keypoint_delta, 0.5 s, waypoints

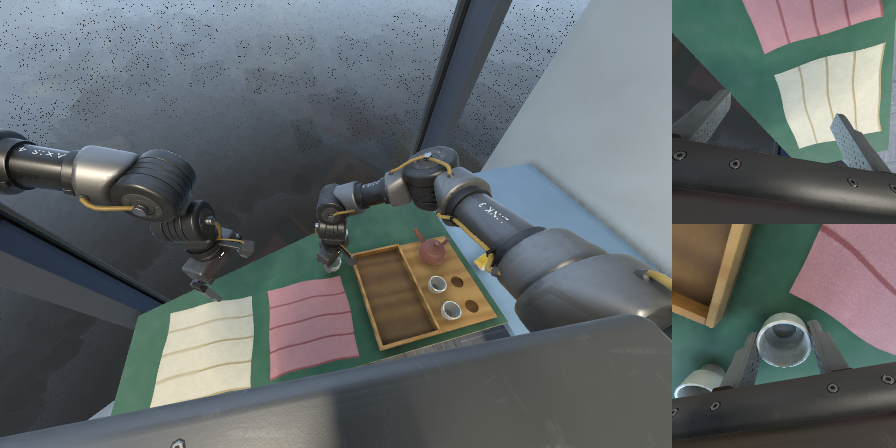R -8 699 367, 0 100 0, -59 0 -81, 51. L -259 510 237, 0 100 0, -30 0 -95, 110. Base. Camera 732, 0 79 61, 100 0 0

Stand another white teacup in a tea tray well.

R553433482496499496503499506 L500500500 B500500500
